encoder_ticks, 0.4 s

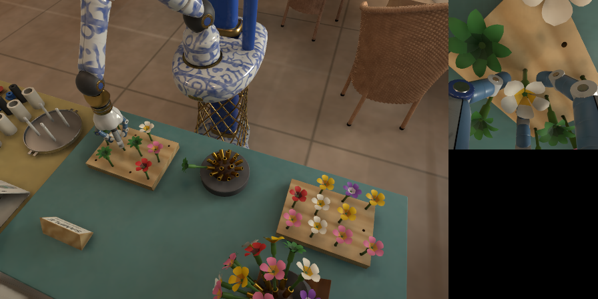R joints 33 39 18 107 -20 36 -115, 489 -145 93, 1 0 -100, -38 92 -1, 37, tips 0 -26 147, 23 14 147, -24 14 147. Torso joints 566. Base. Camera 931 430 867, -55 -22 -81, -35 94 -1
2425,2496,2258,3269,1819,2457,744,37,0,-26,147,23,14,147,-24,14,147,566,0,0,2048

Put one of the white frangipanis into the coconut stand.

2423,2502,2254,3270,1816,2449,747,12,0,-14,147,12,7,147,-12,7,147,566,0,0,2048
